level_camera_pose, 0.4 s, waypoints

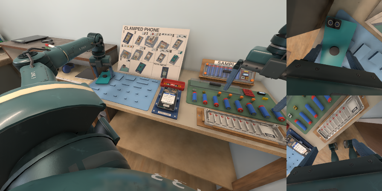R 309 205 244, 0 100 0, 67 0 -74, 110. L -245 355 618, 0 100 1, 100 0 -1, 81. Base. Head 48 40. Camera 380, 0 64 77, 100 0 0
R577551311500600500567500426110 L439589405500600501600500499081 B500500500 E500500

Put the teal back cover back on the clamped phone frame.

L439587405500600501600500499065
